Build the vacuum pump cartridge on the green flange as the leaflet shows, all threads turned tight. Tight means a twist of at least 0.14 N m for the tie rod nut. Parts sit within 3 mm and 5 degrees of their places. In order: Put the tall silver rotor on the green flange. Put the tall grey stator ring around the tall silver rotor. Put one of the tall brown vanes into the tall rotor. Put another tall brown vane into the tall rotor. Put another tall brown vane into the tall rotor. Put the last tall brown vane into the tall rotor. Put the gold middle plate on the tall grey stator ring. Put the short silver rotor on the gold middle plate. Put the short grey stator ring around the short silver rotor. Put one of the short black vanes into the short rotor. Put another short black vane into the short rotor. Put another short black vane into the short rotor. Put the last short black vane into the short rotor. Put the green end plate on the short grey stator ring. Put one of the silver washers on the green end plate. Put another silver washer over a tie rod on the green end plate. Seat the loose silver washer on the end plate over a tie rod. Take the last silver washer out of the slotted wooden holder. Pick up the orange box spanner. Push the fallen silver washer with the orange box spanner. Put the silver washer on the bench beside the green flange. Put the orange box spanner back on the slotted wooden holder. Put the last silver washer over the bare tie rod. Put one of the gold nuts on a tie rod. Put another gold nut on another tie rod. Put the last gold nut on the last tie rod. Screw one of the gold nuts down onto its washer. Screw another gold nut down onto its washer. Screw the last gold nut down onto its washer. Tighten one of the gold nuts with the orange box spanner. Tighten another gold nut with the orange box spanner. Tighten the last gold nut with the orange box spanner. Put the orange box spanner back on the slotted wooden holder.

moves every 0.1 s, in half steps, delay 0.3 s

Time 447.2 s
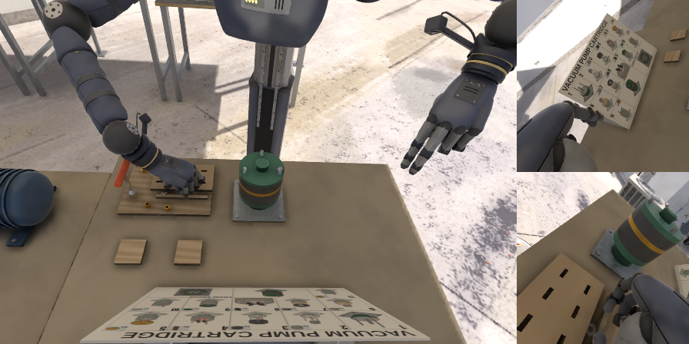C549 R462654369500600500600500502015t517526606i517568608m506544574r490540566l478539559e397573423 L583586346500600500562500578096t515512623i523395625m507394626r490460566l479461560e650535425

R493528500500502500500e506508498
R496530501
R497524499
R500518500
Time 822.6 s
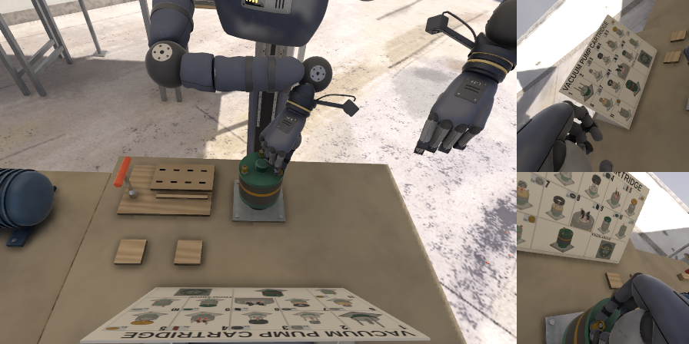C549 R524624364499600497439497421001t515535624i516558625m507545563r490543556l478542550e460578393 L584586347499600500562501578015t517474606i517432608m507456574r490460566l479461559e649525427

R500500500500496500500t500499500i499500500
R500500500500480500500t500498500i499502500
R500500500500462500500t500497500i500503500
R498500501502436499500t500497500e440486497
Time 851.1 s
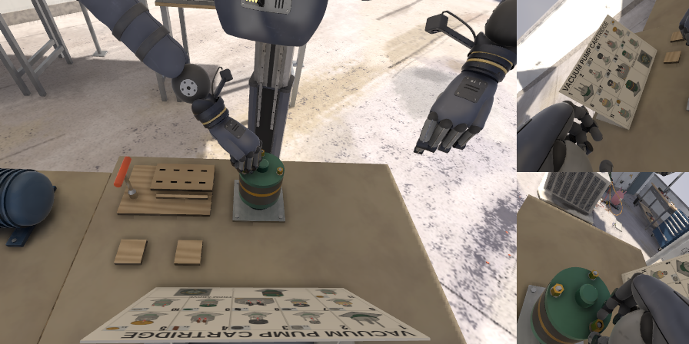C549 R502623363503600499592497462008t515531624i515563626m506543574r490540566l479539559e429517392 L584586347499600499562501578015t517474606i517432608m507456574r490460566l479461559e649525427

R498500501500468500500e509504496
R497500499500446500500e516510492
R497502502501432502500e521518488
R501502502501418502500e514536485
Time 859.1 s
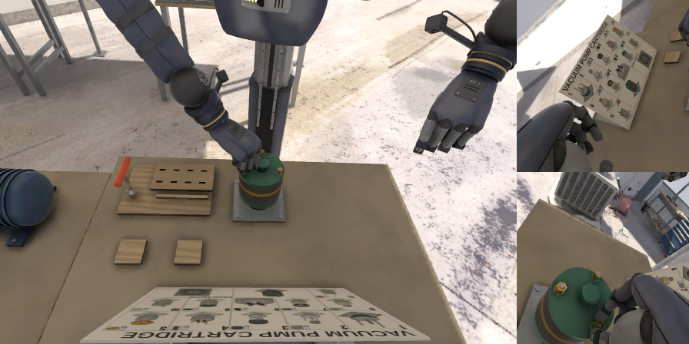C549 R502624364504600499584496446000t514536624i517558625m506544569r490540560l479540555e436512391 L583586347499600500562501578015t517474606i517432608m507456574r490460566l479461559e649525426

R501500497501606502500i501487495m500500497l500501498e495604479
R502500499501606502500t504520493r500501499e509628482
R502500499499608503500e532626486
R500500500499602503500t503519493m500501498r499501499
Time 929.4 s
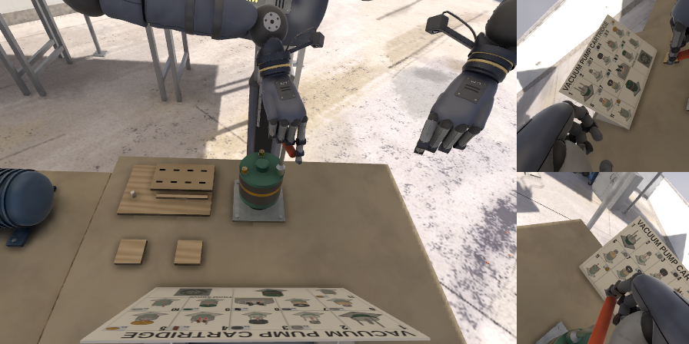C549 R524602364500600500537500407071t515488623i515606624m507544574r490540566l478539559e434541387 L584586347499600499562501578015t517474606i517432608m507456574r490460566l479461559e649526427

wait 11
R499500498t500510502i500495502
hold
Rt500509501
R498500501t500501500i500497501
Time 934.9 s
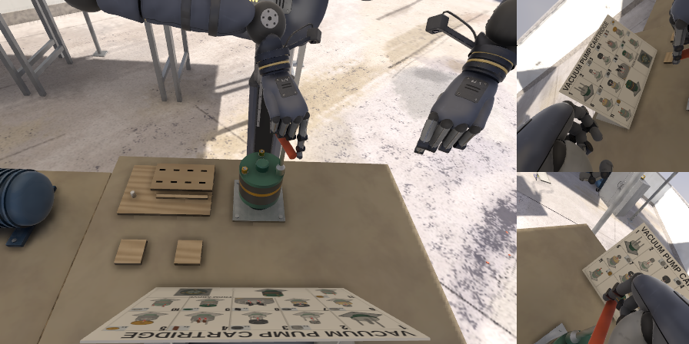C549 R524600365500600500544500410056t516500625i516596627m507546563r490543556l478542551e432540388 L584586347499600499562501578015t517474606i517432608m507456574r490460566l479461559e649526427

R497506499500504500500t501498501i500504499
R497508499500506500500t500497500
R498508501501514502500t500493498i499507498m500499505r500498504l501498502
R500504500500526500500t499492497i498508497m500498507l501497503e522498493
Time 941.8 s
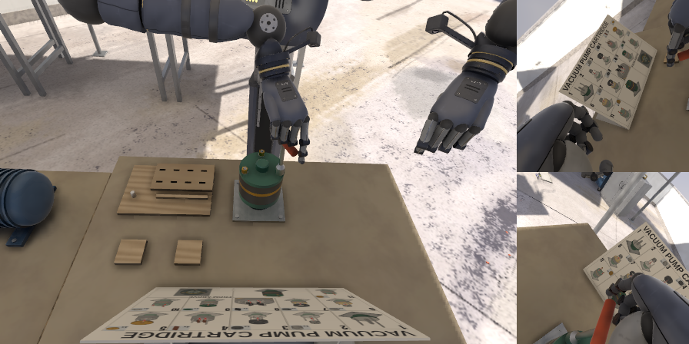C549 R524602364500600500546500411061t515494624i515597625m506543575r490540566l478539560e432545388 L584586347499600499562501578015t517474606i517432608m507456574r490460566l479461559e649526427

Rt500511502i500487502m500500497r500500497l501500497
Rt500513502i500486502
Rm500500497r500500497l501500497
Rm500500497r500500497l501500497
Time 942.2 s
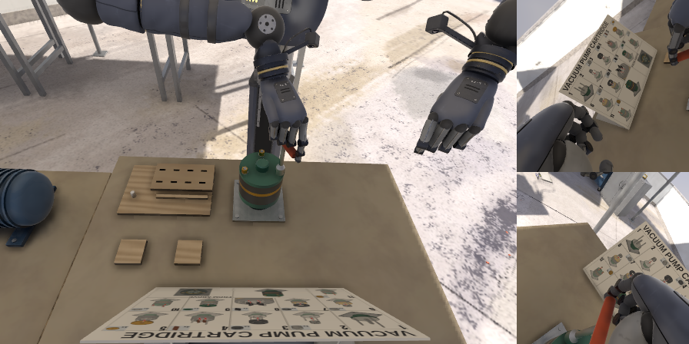C549 R524602364500600500546500411059t515496624i515596625m506543574r490540565l479539559e431544388 L584586347499600499562501578015t517474606i517432608m507456574r490460566l479461559e649525427

R501500502m500500497
Rm500500497r500500497l500500498
R501500502m500500497l500500498
R501498502m500500497r500501497l500501498
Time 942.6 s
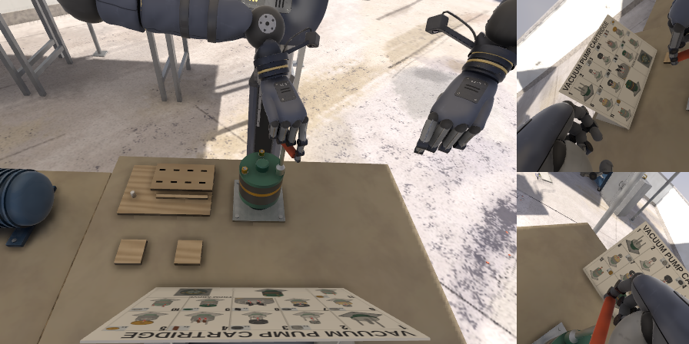C549 R524602364500600500546500411059t515496625i515596626m506544569r490540561l480539555e432544388 L584586347499600500562501578015t517474606i517432608m507456574r490460566l479461559e649526427

R501496502
R500492500m500500497l500501499
R500490500r499501499l500501499
hold
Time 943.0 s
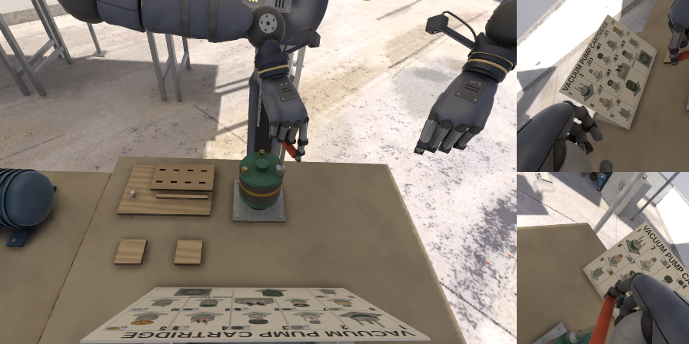C549 R524602364500600500546500411058t515496625i515596626m506544566r491541558l479540553e432544388 L584586346499600500562501578015t517474606i517432608m507456574r490460566l479461559e649526427

Rm500501499r499501499l500501499
hold
hold
R500496500r500501499
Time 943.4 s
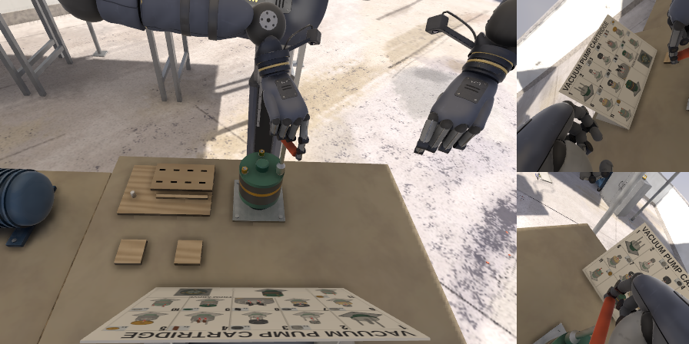C549 R524601364500600500546500411059t515496625i515596626m506544563r490542557l478541551e432544388 L584586346499600499562501578015t517474606i517432608m507456574r490460566l479461559e649526427

R500494500
R500492500
R500490500
hold
hold
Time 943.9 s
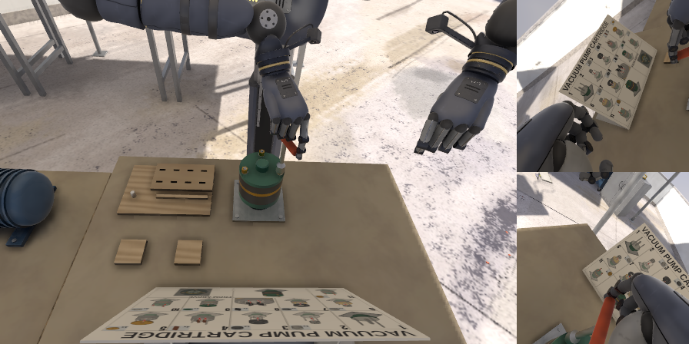C549 R524600364500600500546500411059t515496625i515596626m506545563r490543556l478541551e432543388 L584586347499600499562501578015t517474606i517432608m507456574r490460566l479461559e649526427

hold
R498490501499494498500
R498482501499488498500
R498482501500482500500
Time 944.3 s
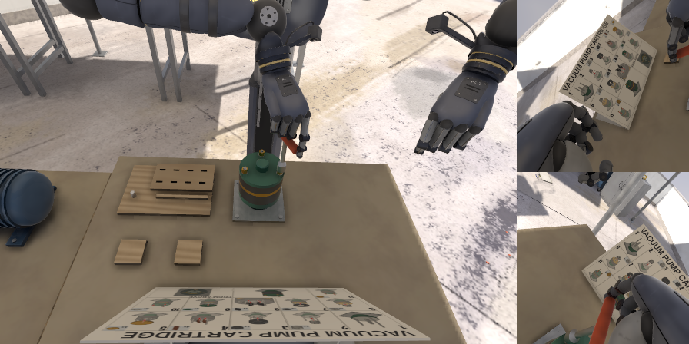C549 R524599364500600500546500411059t515496625i515596626m506545563r490543556l478541551e432543388 L584586346499600500562501578015t517474606i517432608m507456574r490460566l479461559e649525427

R499486503500476500500
R498488504500468500500e478482507
R496488505500464500500
R493490507500460500500
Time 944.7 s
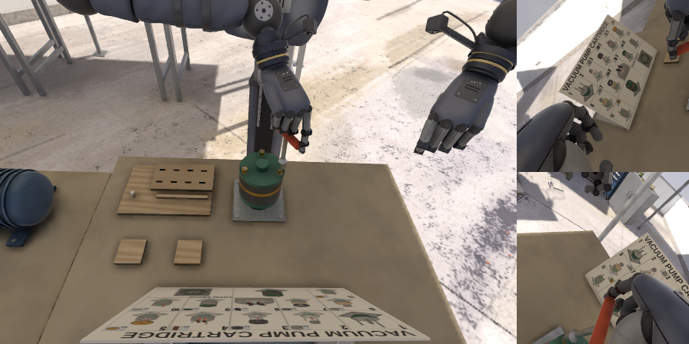C549 R524595364500600500560500420059t515496625i515596626m506545563r490543556l478541551e429541389 L584586347499600500562501578015t517474606i517432608m507456574r490460566l479461559e649525427

R490490510500454500500
R489492512500452500500
R488496515500452500500
R488498515500450500500
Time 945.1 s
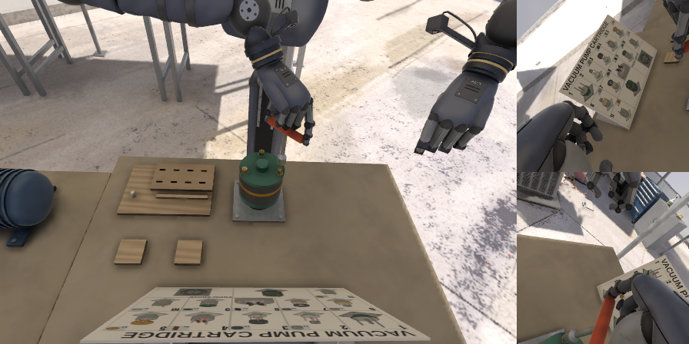C549 R523594366500600500580500440059t515496625i515596626m506545563r490543556l478541551e423538391 L584586346499600499562501578015t517474606i517432608m507456574r490460566l479461559e649526427

R487498516500450500500
R487496516500450500500
R487498516500450500500
R485498517500450500500e498514501
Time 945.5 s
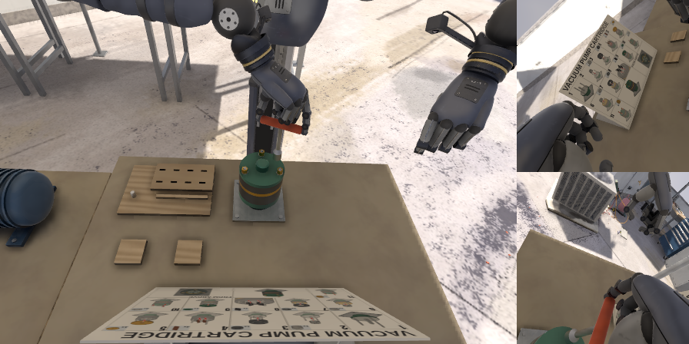C549 R520593369500600500597500478059t515496625i515596626m506545563r490543556l478541551e420538393 L584586346499600499562501578015t517474606i517432608m507456574r490460566l479461559e649526427

R486498519499450498500
R487498516499450498500
R487498516500450500500
R487498516500450500500t499512501
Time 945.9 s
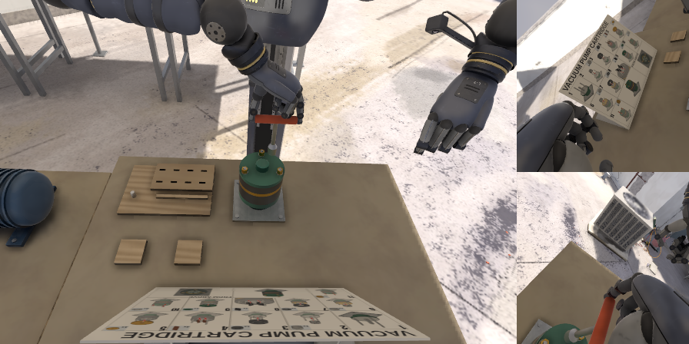C549 R517593373501600499599499511059t515496625i515596626m506545563r490543556l478541551e419542394 L584586347499600500562501578015t517474606i517432608m507456574r490460566l479461559e649526427

R487498516498450501500
R488500515498452501500e524504489
R490502514500452500500e524502489
R492506510500454500500
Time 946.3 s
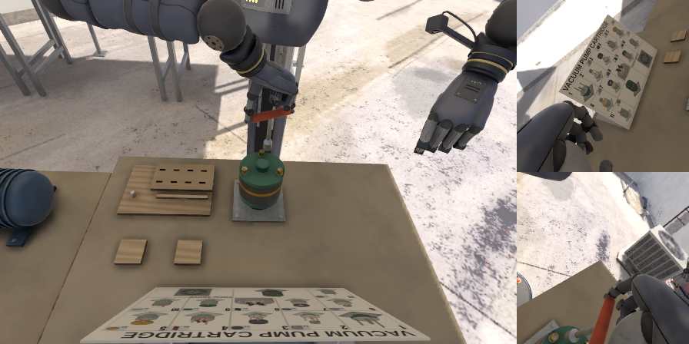C549 R514592376501600499588499547059t515496624i515596626m506545563r490543556l478541551e422547393 L584586346499600499562501578015t517474606i517432608m507456574r490460566l479461559e649526427

R494506509500458500500
R496506505500464500500
R498508504500468500500
R498508504500472500500
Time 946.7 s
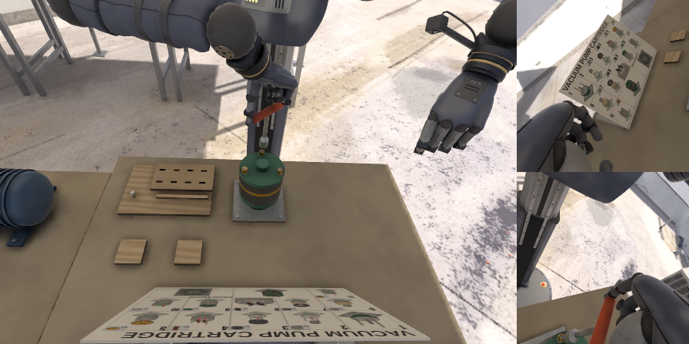C549 R513593378502600499567499574060t514496624i515596626m506545563r490543556l478541551e427548390 L584586347499600500562501578015t517474606i517432608m507456574r490460566l479461559e649526427

R498508501501478502500
R500508500499484503500
R500508500498490501500
R498506501
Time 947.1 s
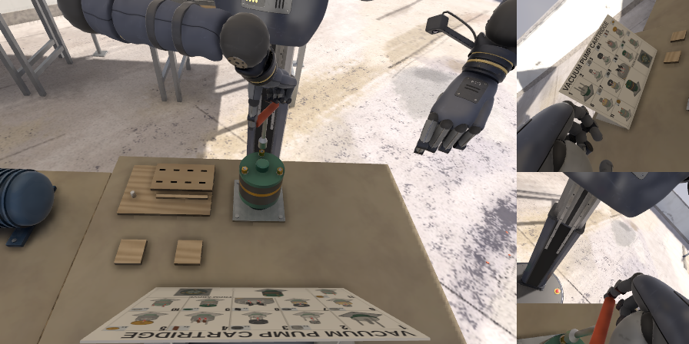C549 R512595379502600500550499587060t514496624i515596626m506545563r490543556l478541551e432550389 L584586347499600499562501578015t517474606i517432608m507456574r490460566l479461559e649526427

R498502501
Rt501513502
hold
hold
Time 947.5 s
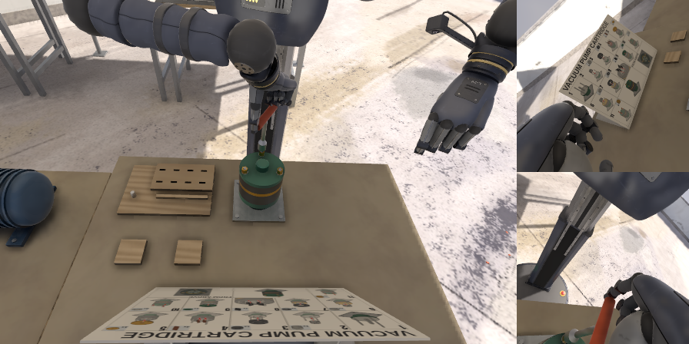C549 R512597379501600500546500589060t514496624i515596626m506545563r490543556l478541551e433550388 L584586346499600499562501578015t517474606i517432608m507456574r490460566l479461559e649526427

R499500503498502497500
R501502504495504496500
R499504503e494496502
R498506501e496494501
R498506501
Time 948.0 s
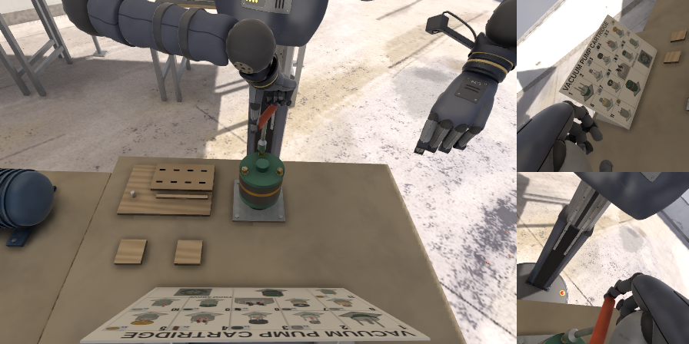C549 R512597379503600498547500588059t515496624i515596626m506545563r490543556l478541551e432550389 L584586346499600500562501578015t517474606i517432608m507456574r490460566l479461559e649526427

R500504500
R500504500
R500504500
R500504500
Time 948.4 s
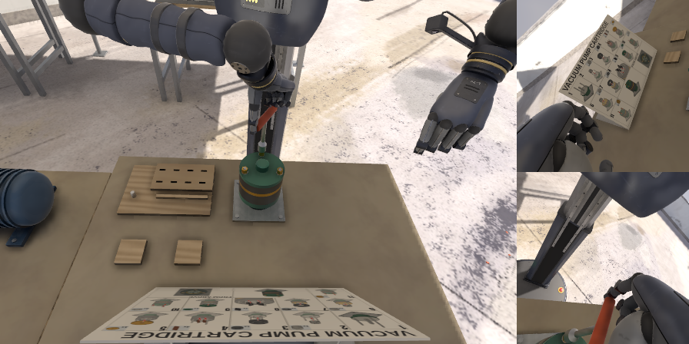C549 R512598379503600497547501588059t515496624i515596626m506545563r490543556l478541551e431550389 L584586346499600500562501578015t517474606i517432608m507456574r490460566l479461559e649526427

hold
R501502502
R501502502
R499502503
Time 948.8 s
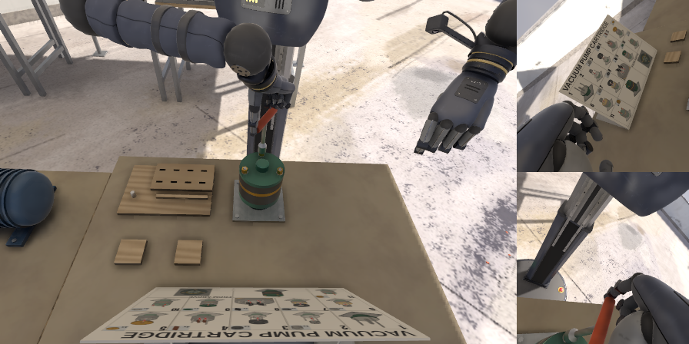C549 R512599379503600497547501588059t515496624i515596626m506545563r490543556l478541551e431550389 L584586347499600499562501578015t517474606i517432608m507456574r490460566l479461559e649526427

R498502501
hold
hold
hold
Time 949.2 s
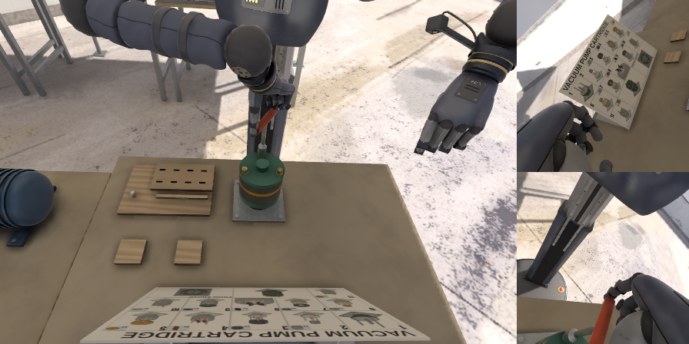C549 R512600379503600497547501588060t515496624i515596626m506545563r490543556l478541551e431551389 L584586346499600500562501578015t517474606i517432608m507456574r490460566l479461559e649526427

R501502502
hold
R501504502
R501504502
R501504502500506500500
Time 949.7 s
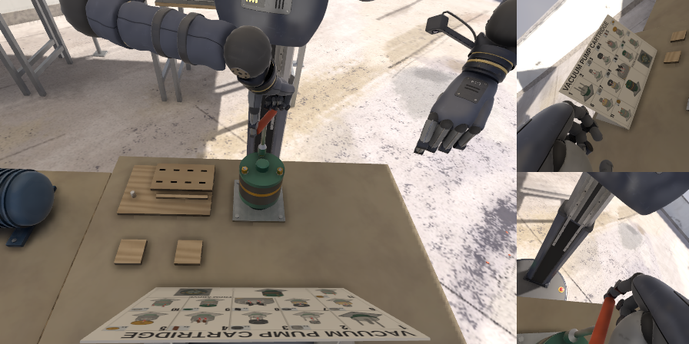C549 R512600379503600497547501588060t515496624i515596626m506545563r490543556l478541551e431551389 L584586346499600500562501578015t517474606i517432608m507456574r490460566l479461559e649526427

R501504502500514500500
R499504503500526500500
R498502501500540500500
R500500500500550500500
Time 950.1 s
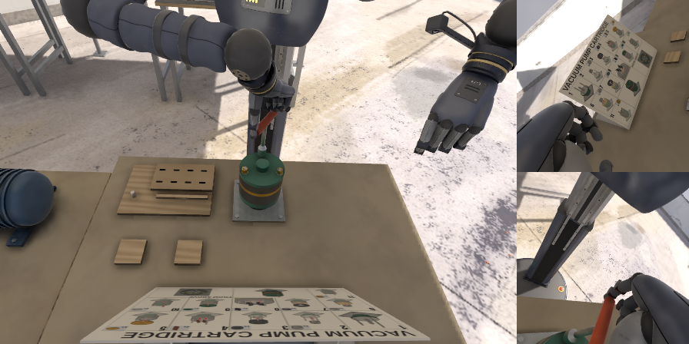C549 R513601379503600497550501586060t515496624i515596626m506545563r490543556l478541551e430552389 L584586346499600500562501578015t517474606i517432608m507456574r490460566l479461559e649526427

R501500502500554500500e459492518
R501500502499544498500
R502498499499532498500
R502500499502518499500
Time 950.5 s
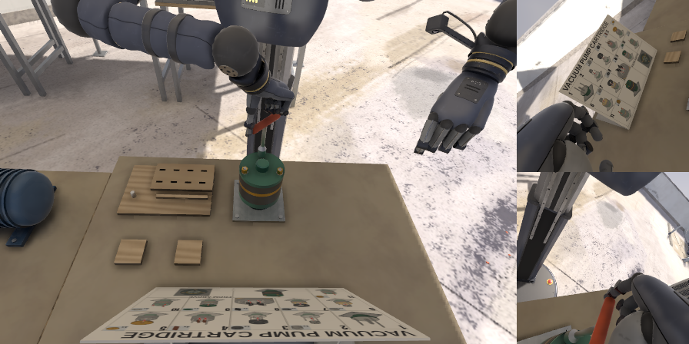C549 R513602380501600497575501566060t515496624i515596626m506545563r490543556l478541551e423552393 L584586347499600499562501578015t517474606i517432608m507456574r490460566l479461559e649526427

hold
hold
Rt501510502i500491501
Rt500503501i500497501
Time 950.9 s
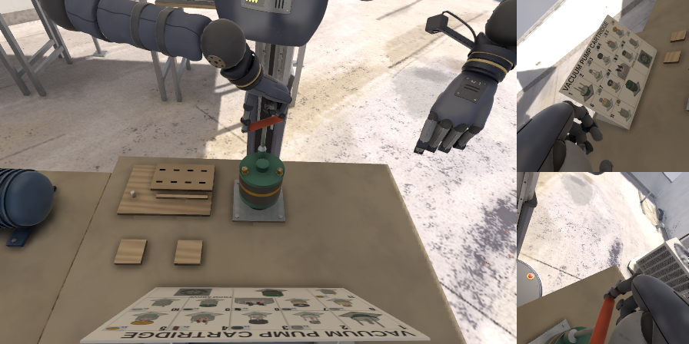C549 R513602380501600497587501550060t515496624i515596626m506545563r490543556l478541551e420551394 L584586346499600500562501578015t517474606i517432608m507456574r490460566l479461559e649526427

R499500498501500502500t500499500i500501500
R498500497t500499500i500502500
R498502497503494501500t500497500i500503500
R496502498504484499500t500496500i500503500
R497502499504468502500t500495499i500507498m500499505r500500503l500500503
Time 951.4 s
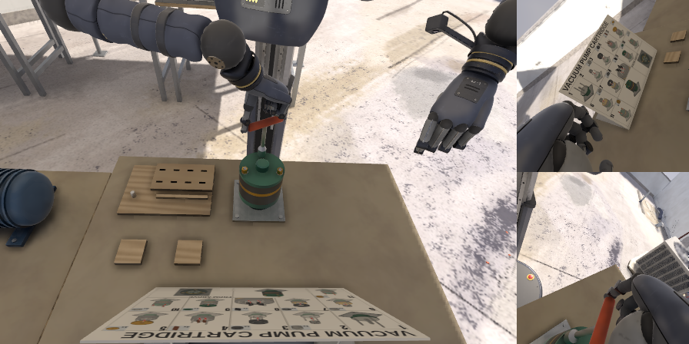C549 R513602379500600497586501550064t515493624i515599625m506545563r490543556l478541551e420551394 L584586347499600499562501578015t517474606i517432608m507456574r490460566l479461559e649526427

R499500498501454502500i500507498m500500506r500499504l500499503
R501500497501450502500i500504499m500500506r500498507l501498506e544496480
R502500499501452502500m500500506r500499504
R500500500500470500500m500499505r500501503l500500503
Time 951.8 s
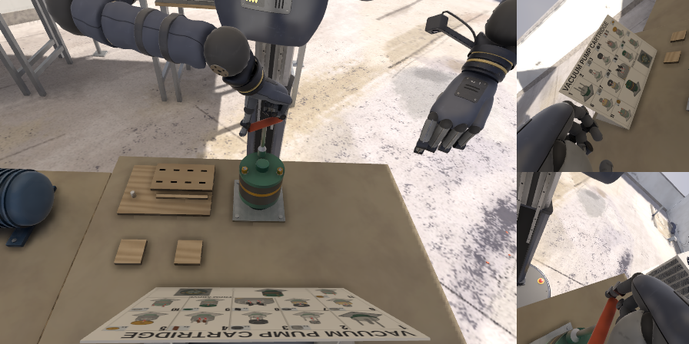C549 R512602379500600500570500572072t515488623i515605624m506544568r490542559l478541554e425553392 L584586347499600499562501578015t517474606i517432608m507456574r490460566l479461559e649526427

Rr500500502l500500502
Rr500500502
Rm500500501
Rr500499501l501500501
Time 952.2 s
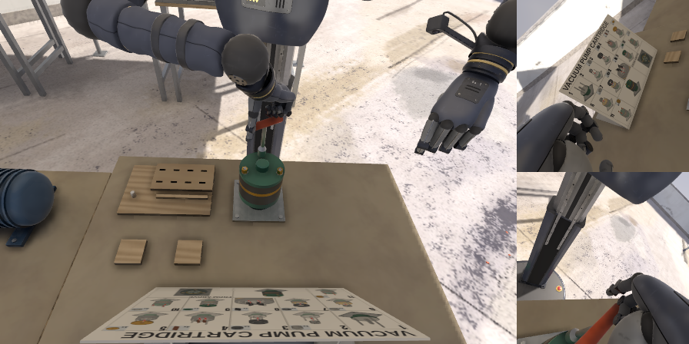C549 R512602379500600500556500583072t515487623i515606624m506543573r490542564l478540558e431552389 L584586346499600500562501578015t517474606i517432608m507456574r490460566l479461559e649526427

Rr500499501
hold
Rt500508502i500492502
R498500501500492500500t500517502i500483502
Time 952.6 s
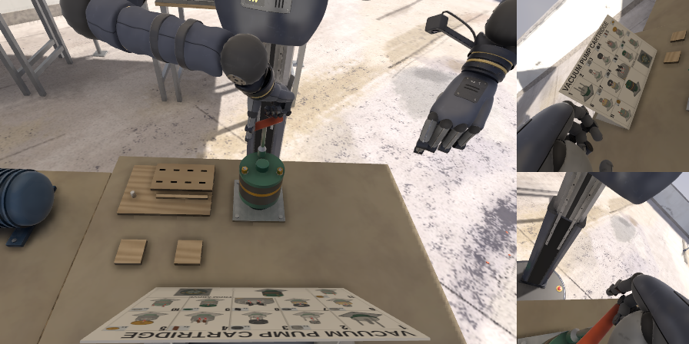C549 R512602379500600500556500583072t515487623i515606624m506543574r490540565l479539559e431552389 L584586347499600500562501578015t517474606i517432608m507456574r490460566l479461559e649526427

R498500501500486500500i500484501
R500500500500488500500t500511500i500489500
R502500499500492500500t500503500i500496500
Rt500503499i500497500
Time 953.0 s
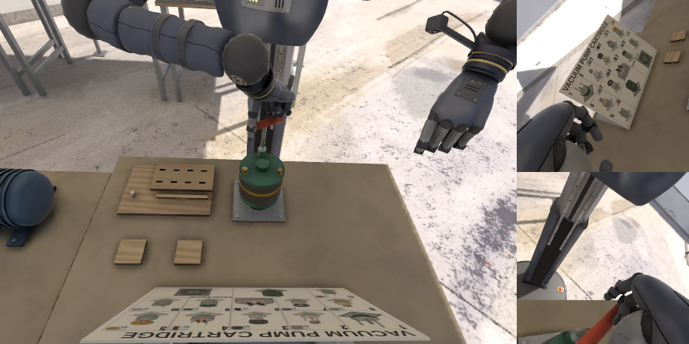C549 R512602379500600500551500586048t515503625i515589625m506543574r490540566l479539559e432552389 L584586347499600499562501578015t517474606i517432608m507456574r490460566l479461559e649526427

Rt500502500i500497500
Rt500512500i501487500m500500498r500500499l500500499
Rt500502500i500497500m500501500r500500501l500499500
Rt500499500i500504500r500500501
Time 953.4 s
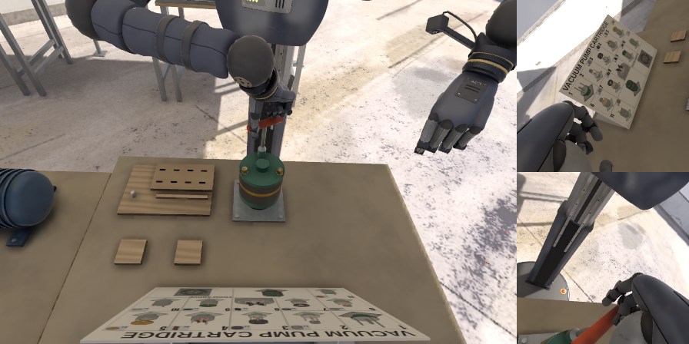C549 R512602379500600500548500588042t515507624i515585625m506543574r490540566l479539559e433552389 L584586347499600499562501578015t517474606i517432608m507456574r490460566l479461559e649526427

Rm500500501l500500501
Ri500504500
hold
R498498501500502500500
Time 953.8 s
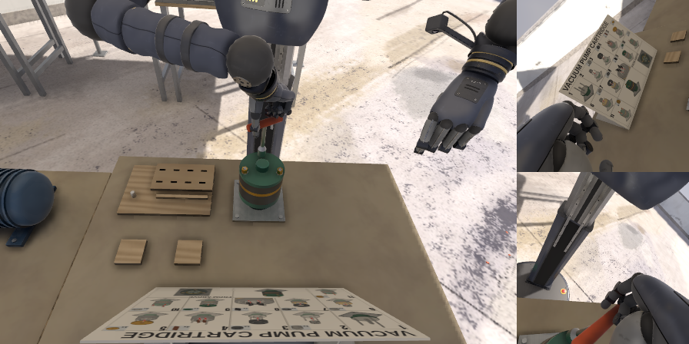C549 R512602379500600500548500587040t515509625i515584626m506544574r490540566l479539560e433552389 L584586347499600499562501578015t517474606i517432608m507456574r490460566l479461559e649526427

R498498501500504500500
R500500500500508500500
R500500500500514500500
R501500502500524500500
R499500503500536500500e469496511
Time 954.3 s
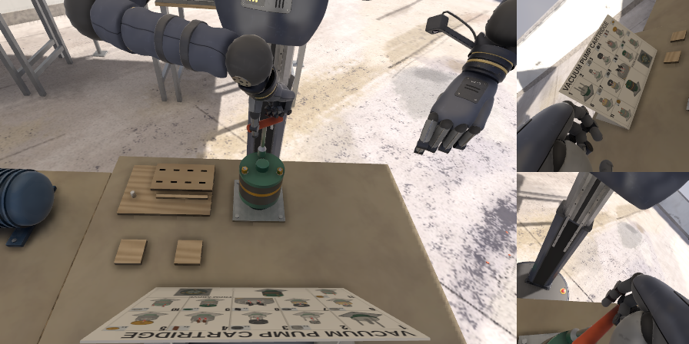C549 R512602379500600500551500586041t515508625i515585626m506544574r490540566l479539560e432552389 L584586347499600499562501578015t517474606i517432608m507456574r490460566l479461559e649526427

R498500501500548500500
R498500501500558500500
R498500501500562500500
R498500501499560498500e452484523
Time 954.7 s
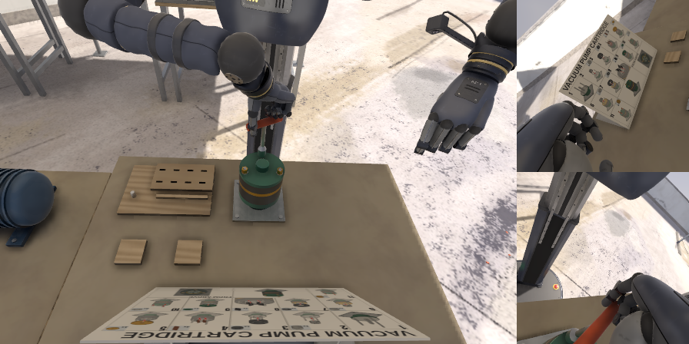C549 R512602379500600500568500573041t515508625i515585626m506544574r490540566l479539560e426552391 L584586346499600500562501578015t517474606i517432608m507456574r490460566l479461559e649526427

R499500503499560498500t501502500i500497500r500500499
R501500502500562500500t502507500i500493500m500500498r500500498l500500498
R501498502502562499500t502511499i500489499m500500497r500500497l501500497
R501498502502562499500t503509500i500491500m500500497r500500497
